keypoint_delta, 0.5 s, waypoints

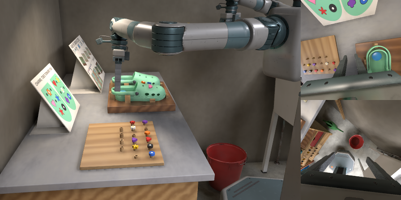R 461 252 1712, 0 100 0, 80 0 60, 128. L -141 373 1185, -6 99 -15, -10 15 98, 30. Base. Camera 501, 0 34 94, 100 0 0

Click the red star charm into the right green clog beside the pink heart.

R500500500 L534552376512497530512509529 B500500500
